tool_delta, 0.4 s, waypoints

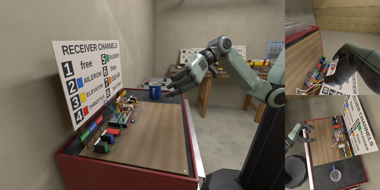R 104 177 476, -80 57 18, -22 0 -98, 47, tips 20 11 149, 20 101 150, 7 53 90, -13 48 79. Camera 345, -1 38 92, 100 2 0

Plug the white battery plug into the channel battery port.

done
